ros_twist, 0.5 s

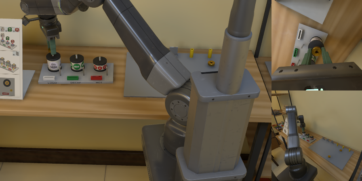R 581 433 106, 1 0 -100, 95 31 1, 29. Base. Camera -807 298 975, 77 -12 -62, -14 -99 1

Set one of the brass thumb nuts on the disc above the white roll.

twist: {linear: {x: 0.001, y: 0.001, z: 0.017}, angular: {x: 0.00, y: 0.00, z: 0.00}}
gripper: {position: 0.000}
cmd_vel: {linear: {x: 0.000, y: 0.000}, angular: {z: 0.000}}
